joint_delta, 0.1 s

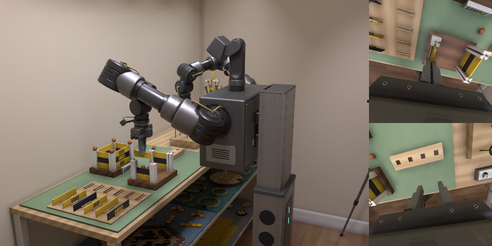R joints 127 46 -123 120 -73 18 -20, 454 -335 190, 0 0 -100, 0 -100 0, 37. L joints 117 10 -112 112 -64 18 13, 455 74 169, 1 0 -100, 2 -100 0, 3. Torso joints 688. Base. Camera -464 1445 727, 44 -86 -25, -89 -45 -2

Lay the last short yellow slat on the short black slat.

R500501500500500500500500 L494498499502505493485497 B500500500
